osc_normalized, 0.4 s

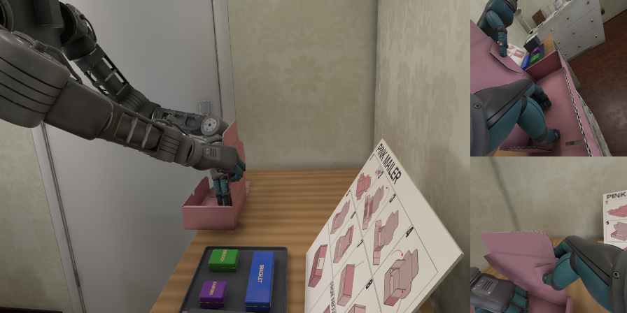R 506 -46 973, 15 70 -70, 99 -13 8, 5, tips 15 38 123, 21 58 125, 4 59 124, -13 58 121. L 474 87 837, 5 0 -100, -10 99 -1, 51, tips 15 -14 124, 21 -79 125, 4 -80 125, -12 -80 122. Base. Camera 535 -976 1283, -1 96 -28, 100 -1 -7

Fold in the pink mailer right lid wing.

[-0.023, -0.006, -0.002, -0.005, 0.005, 0.093, 0.93, 0.001, -0.008, 0.005, 0.001, 0.008, 0.005, 0.000, 0.000, 0.000, 0.000, 0.000, 0.000, 0.000, 0.000, 0.000, 0.000, 0.000, 0.000, 0.25, 0.000, 0.000, 0.000, 0.000, 0.000, 0.000, 0.000, 0.000, 0.000, 0.000, 0.000, 0.000, 0.000, 0.000, 0.000]
